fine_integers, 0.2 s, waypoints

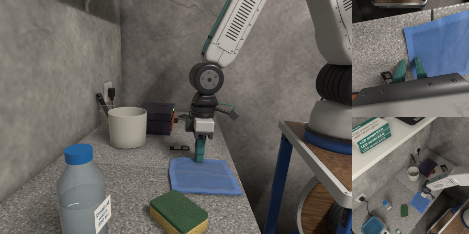R 640 106 797, 0 0 -100, -22 98 0, 24. Camera 603 682 1079, 18 -94 -28, -98 -20 4
64013,10555,79700,-3404,31212,29,2397

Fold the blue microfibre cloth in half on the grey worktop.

64042,10557,79082,-3407,31190,32,2398
